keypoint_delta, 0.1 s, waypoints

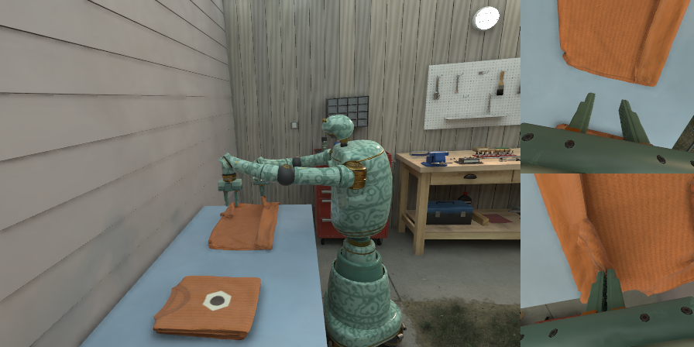R -28 598 1726, -1 100 1, -99 -1 12, 3. L -175 477 1268, 0 100 -1, 99 0 -13, 38. Base. Camera 723, -2 25 97, 100 7 0

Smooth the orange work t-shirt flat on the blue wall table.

R528473494496501504505501503 L500500501501501499501501499 B500501500
